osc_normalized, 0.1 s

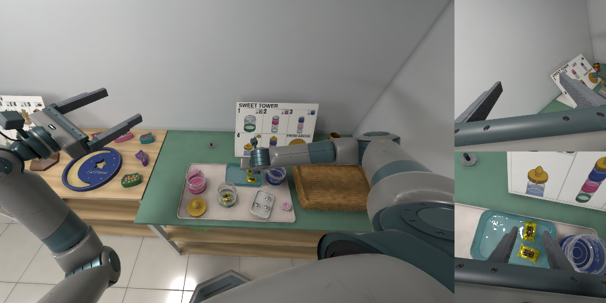R 567 -323 862, 45 -16 -88, -35 -94 0, 56. L 623 104 1296, 59 -80 -7, -79 -56 -24, 128. Camera 128 -29 1581, 61 -23 -76, -36 -93 0

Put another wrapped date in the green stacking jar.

[0.027, -0.008, -0.069, 0.001, 0.001, -0.021, 0.25, 0.000, 0.000, 0.000, 0.000, 0.000, 0.000, -1.00]
